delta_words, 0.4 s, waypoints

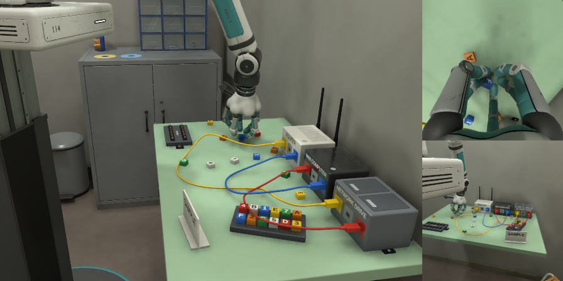R 102 441 1127, -3 96 26, 97 9 -22, 24, tips 0 -19 144, 17 -5 143, 10 14 143, -12 21 145, -21 -9 144. Base. Camera 472, 0 39 92, 100 -1 0

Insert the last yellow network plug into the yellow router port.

R up 4 away 3 tipaway 17 tipleft 1 close 2t500500500i499500500m500500500r500497499l502503499 B500500500
